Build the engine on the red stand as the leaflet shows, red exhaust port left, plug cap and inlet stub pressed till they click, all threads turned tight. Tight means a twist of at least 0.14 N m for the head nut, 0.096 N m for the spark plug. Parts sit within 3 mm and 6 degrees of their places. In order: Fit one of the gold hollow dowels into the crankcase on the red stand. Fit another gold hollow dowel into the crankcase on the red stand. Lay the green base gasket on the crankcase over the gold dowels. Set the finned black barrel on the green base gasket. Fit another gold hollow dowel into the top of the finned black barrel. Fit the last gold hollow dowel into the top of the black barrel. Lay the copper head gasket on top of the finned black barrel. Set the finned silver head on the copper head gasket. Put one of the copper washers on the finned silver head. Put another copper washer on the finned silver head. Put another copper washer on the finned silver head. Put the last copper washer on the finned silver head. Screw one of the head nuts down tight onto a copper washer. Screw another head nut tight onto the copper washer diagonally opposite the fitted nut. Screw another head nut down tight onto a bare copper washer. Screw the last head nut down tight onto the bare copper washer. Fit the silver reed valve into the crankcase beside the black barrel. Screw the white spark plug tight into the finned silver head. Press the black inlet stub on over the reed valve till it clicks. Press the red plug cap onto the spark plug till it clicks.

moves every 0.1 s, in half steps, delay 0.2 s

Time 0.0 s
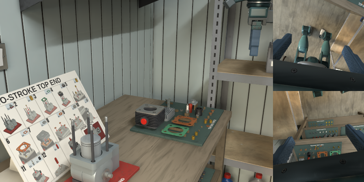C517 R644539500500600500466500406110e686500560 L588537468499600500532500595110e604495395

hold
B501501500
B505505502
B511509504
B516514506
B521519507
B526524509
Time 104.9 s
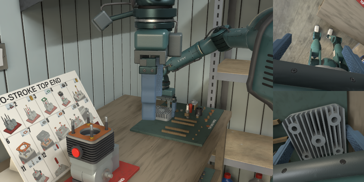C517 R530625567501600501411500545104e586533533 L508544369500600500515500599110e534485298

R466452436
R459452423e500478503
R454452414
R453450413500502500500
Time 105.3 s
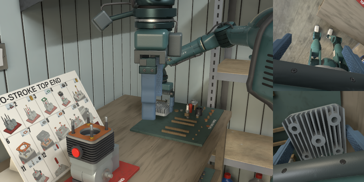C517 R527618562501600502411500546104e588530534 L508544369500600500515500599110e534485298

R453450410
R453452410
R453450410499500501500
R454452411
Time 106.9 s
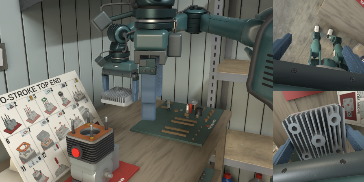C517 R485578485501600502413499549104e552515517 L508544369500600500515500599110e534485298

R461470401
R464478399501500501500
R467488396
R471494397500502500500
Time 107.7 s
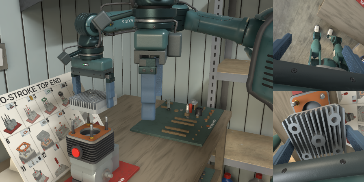C517 R469569444500600503414499551104e530511486 L508544368500600500515500599110e534486298

R500516497
hold
hold
hold
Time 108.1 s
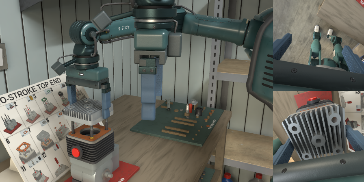C517 R467574438500600502414499551104e527514481 L508544369500600500515500599110e534486298

R501496501
hold
R501500501
R500504500
R500506500
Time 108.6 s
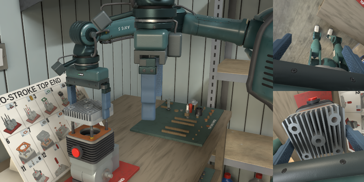C517 R467574438500600502414499550104e527514481 L508544369500600500515500599110e534486298

R500504500
R500502500
R501502499
R501502499
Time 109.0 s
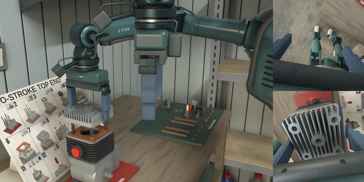C517 R467575438500600502414499550104e527515481 L508544368500600500515500599110e534486298

R501504501
hold
hold
R500496500
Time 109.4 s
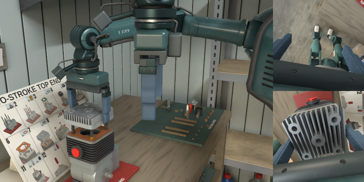C517 R467577438500600502414499550104e527515481 L508544368500600500515500599110e534486298

hold
R500498500
R500508500
R500520500
R500526500
R500524500
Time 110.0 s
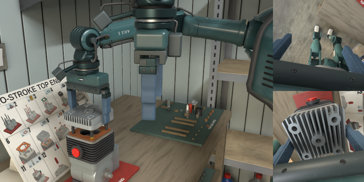C517 R467577438500600502414499551104e527516481 L508544368500600500515500599110e534486298

R500516500
R500508500
R501504501
R501504501
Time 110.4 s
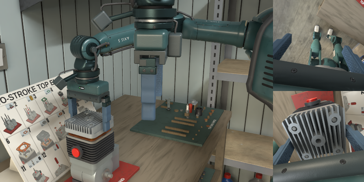C517 R467583438500600502414499550104e527519481 L508544368500600500515500599110e534486298

R500504500
R500504500
R500502500
hold
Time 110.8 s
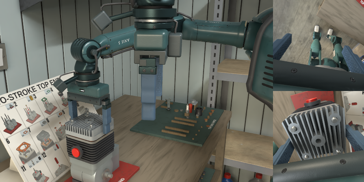C517 R467585438500600502414499550104e527519481 L508544368500600500515500599110e534486298

hold
R500500500500500500510
hold
hold
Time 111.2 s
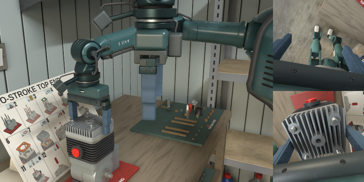C517 R467585438500600502414499550104e527520481 L508544368500600500515500599110e534486298

hold
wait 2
R500482500
R500462500
R501444501
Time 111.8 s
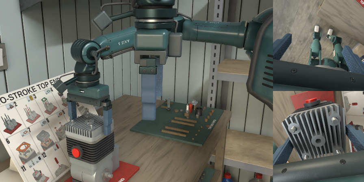C517 R467585438500600502414499550110e527520481 L508544368500600500515500599110e534486298

R504440504
R515446519500504500500
R532460536500510500491
R550488558501518499500
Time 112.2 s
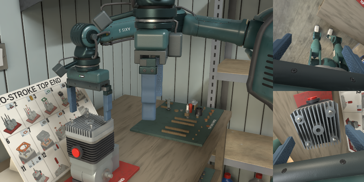C517 R468573439500600502414499551110e528515482 L508544368500600500515500599110e534486298

R565512574501526499490e547486585
R574526587500530500500e560494595
R578526591500532500493
R583528593499532499500
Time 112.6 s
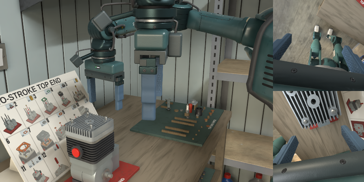C517 R479572452500600503422498563094e535511496 L508544368500600500515500599110e534486298

R581528591499532499492
R580528592501532499500
R580528592501532499493
R581528591500532500500
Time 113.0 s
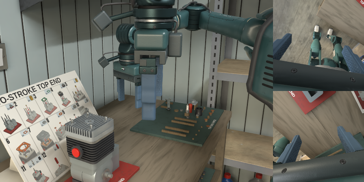C517 R497578471500600502440499580079e551512516 L508544368500600500515500599110e534486298

R581528591499532499493
R583528590500532497500
R584532588501532499493
R586534584501532499500
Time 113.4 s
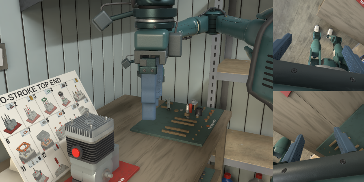C517 R514584491501600501460499592064e573517529 L508544368500600500515500599110e534486298

R589534581500532500493
R592536576500532500500
R594540573500532500492
R594542570501532499500
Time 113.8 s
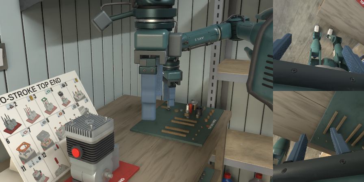C517 R533592509501600501483499599050e598524535 L508544368500600500515500599110e534486298

R596542566501532499493e608528471
R598544562500532500500
R598544559500532500494
R598544559501532499500
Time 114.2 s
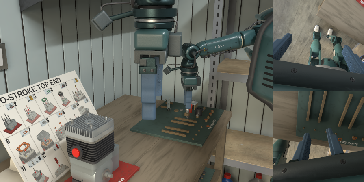C517 R554601523501600501507499600035e623530531 L508544368500600500515500599110e534486298

R588542554501530499497e572508459
R568548543500522500500e546510470
R547550529500514500500e523506484
R525546515e503502497
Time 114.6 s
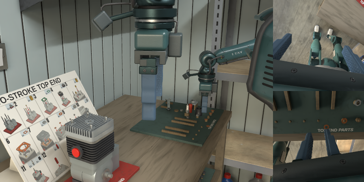C517 R574610535502600501529499596026e642533522 L508544368500600500515500599110e534486298

R508536506e497502503
R500518500
hold
R499500499
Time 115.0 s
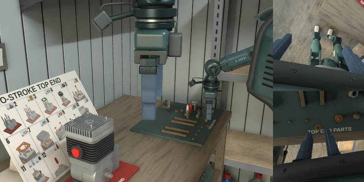C517 R578619537502600500533499595026e644534521 L508544368500600500515500599110e534485298

hold
R500502500
R500516500500502500500
R500530500
R499534499
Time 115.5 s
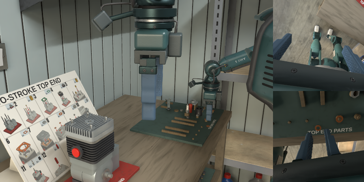C517 R578620537502600501532499595026e644534521 L508544368500600500515500599110e534486298

R499530499
R500526500e481490512
R500520500e486486511
R500512500499500501500e490492507
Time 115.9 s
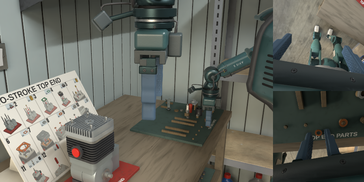C517 R578627537502600501533499594026e641534523 L508544368500600500515500599110e534486298

hold
R500504500500500500496
hold
hold
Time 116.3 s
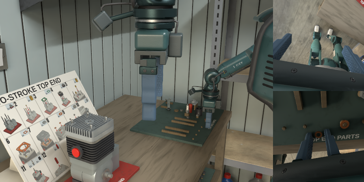C517 R578628537501600500533499594026e639532524 L508544368500600500515500599110e534486298

R501506501500500500496
hold
R500504500500500500496
hold
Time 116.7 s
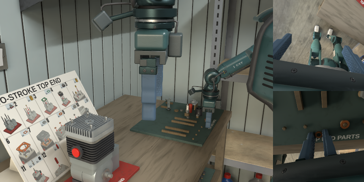C517 R578628537501600500533499594018e639532524 L508544368500600500515500599110e534486298

R500504500500500500496
hold
hold
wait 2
R501488501
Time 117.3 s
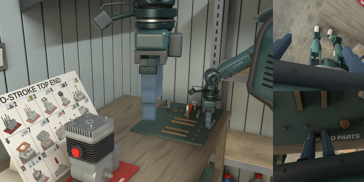C517 R578628537501600500533499594014e639532524 L508544368500600500515500599110e534486298

R497470500
R479462490
R460462478
R436462467500502500500
R420458460499504499500e446504527
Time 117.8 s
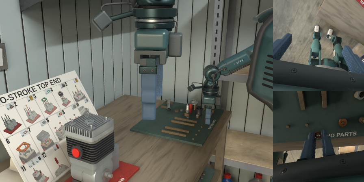C517 R577624537501600501533499594014e640531524 L508544369500600500515500599110e534486298

R406454454499504499500
R401450451500504500500
R399450447500504500500
R400448444500504500500
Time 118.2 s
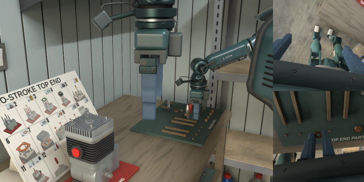C517 R563616530501600500535499594014e629531529 L508544368499600500515500599110e534485298

R402450438500504500500
R405452433499504501500
R408452430499504501500
R411452427500504500500e388464490
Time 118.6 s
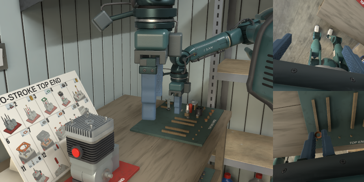C517 R539603517502600501538499592014e607527534 L508544368499600500515500599110e534485298

R416454420500504500500e389462482
R417456416500504500500e390462472
R423458410499504499500
R426458408499504501500
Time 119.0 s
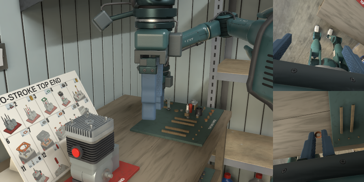C517 R519593501501600501541499591014e584520533 L508544368499600500515500599110e534485298

R432460405499504501500
R436462401500504500500
R437462397500504500500
R437462397500504500500e418472426
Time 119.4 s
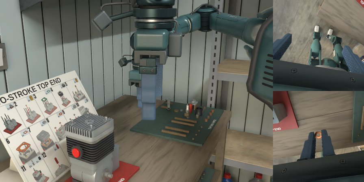C517 R503584481501600501544499590014e562514524 L508544368499600500515500599110e534485298

R439462398500504500500
R439462398499504501500
R440464397499504501500
R440466397500504500500
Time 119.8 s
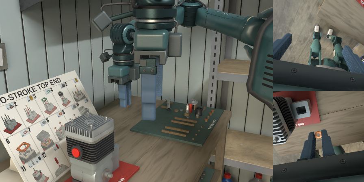C517 R490576459502600501547498588014e544508508 L508544368500600500515500599110e534486298

R442468401500504500500
R447478410
R459506431500502503500
R473532454
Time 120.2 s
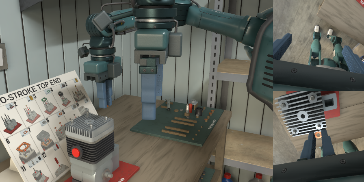C517 R477568437502600501550498587014e531507487 L508544368499600500515500599110e534486298

R485542478
R494536494
R500522500
R500508500
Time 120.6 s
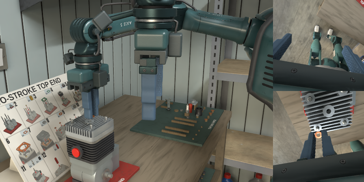C517 R471571427501600501550499586014e526510475 L508544368499600500515500599110e534486298

hold
hold
R500504500
R501508501
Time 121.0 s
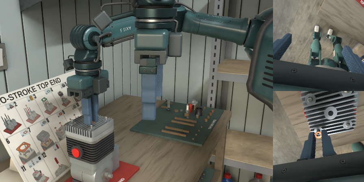C517 R470575426501600501550499586014e526512475 L508544368500600500515500599110e534486298

R500510500
R500508500
R500506500
R500506500
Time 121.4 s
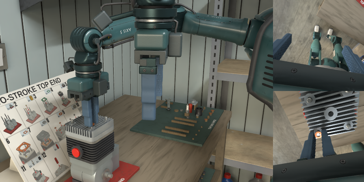C517 R471576426501600501550499586014e526512475 L508544368500600500515500599110e534486298

R500506500
R500506500
R500506500
R500506500
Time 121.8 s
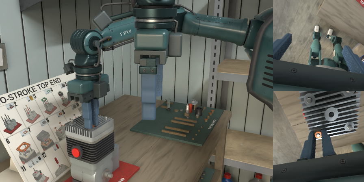C517 R471578426501600501550499586014e526513475 L508544368500600500515500599110e534486298

R500504500
hold
hold
R500500500500500500510
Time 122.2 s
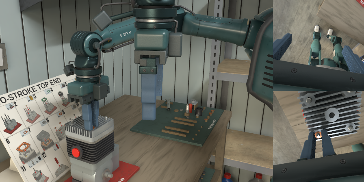C517 R470579426501600501550499586014e526514475 L508544368500600500515500599110e534486298

R500500500500500500509
hold
hold
hold
hold
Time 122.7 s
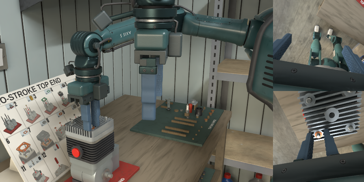C517 R471579426501600501550499586023e526514475 L508544368500600500515500599110e534486298

R501482504
R504464510
R516464537
R532476566500498500500
R544480593
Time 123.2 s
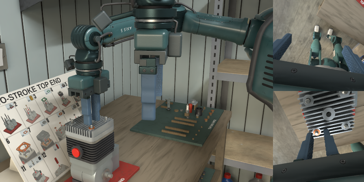C517 R471574428500600501550499586023e526512476 L508544368500600500515500599110e534486298

R550480604499496499500e553478599
R553478610e563480598
R555480613501496499500e570486594
R558484613501494499500e576496588
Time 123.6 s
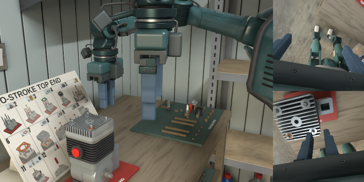C517 R481570448500600500549500587023e535507494 L508544369500600500515500599110e534486298

R562490612e583502584
R565498609500496500500e589510579
R568502606501496499500e593516572
R574510604501496499500e599520563
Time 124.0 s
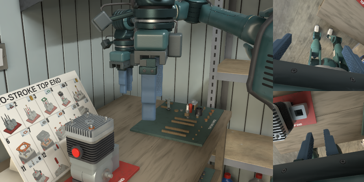C517 R492567469501600500546499589023e551506514 L508544368500600500515500599110e534486298

R577518598500496500500
R581526594500496500500
R583530590501496499500
R584538586501496499500
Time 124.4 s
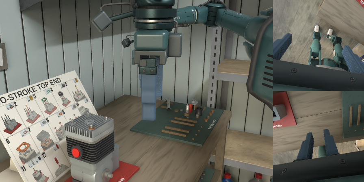C517 R510570493500600500543500590023e572510528 L508544368500600500515500599110e534486298

R586544581501496499500
R589550576501496499500
R589552573500496500500
R589554570500496500500
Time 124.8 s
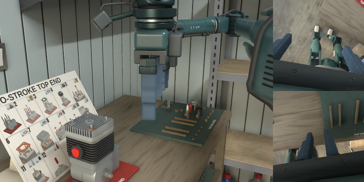C517 R528579511501600500540499592023e596520534 L508544368500600500515500599110e534486298

R589556570501496499503
R589556570501496499500e595540473
R590554572e587538467
R587554571500496500500e582530464
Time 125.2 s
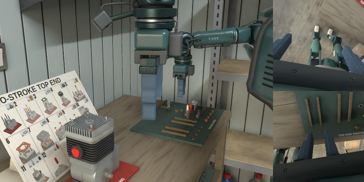C517 R547591526501600500537499593023e619530532 L508544368500600500515500599110e534486298

R590556572e570518464
R587554569501496499500e560516465
R580552564501496499500
R561552550
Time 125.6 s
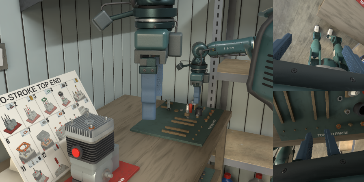C517 R567603541502600500535500594026e637536525 L508544368500600500515500599110e534485298

R542554532
R521548516e503506497
R507536507e497510500
R500518503e494504503
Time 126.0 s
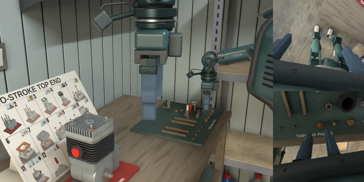C517 R579614550502600500533499594026e643537521 L508544368500600500515500599110e534486298

R500506500
hold
hold
R497514500
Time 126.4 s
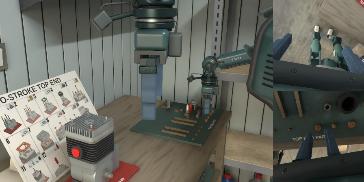C517 R579618551502600500533499594026e643538521 L508544368500600500515500599110e534485298

R497530500
R499534499499498501500
R500530500
R500524500e496508501
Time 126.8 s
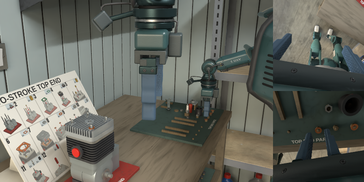C517 R579622551502600500533499594026e641538522 L508544368500600500515500599110e534485298

R500518500501500501500
R500512500
hold
hold
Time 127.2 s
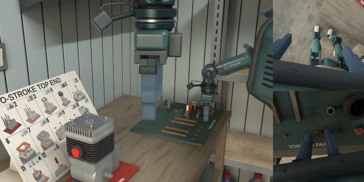C517 R579626551501600500533499595026e640539522 L508544368500600500515500599110e534486298

R500498500500500500496
hold
hold
R500500500500500500496
hold
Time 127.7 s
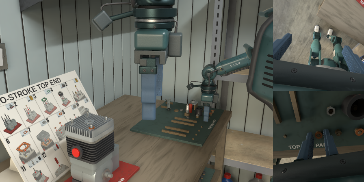C517 R579626551501600500533499595022e640539522 L508544368500600500515500599110e534486298

R500500500500500500496
hold
R500500500500500500496
hold
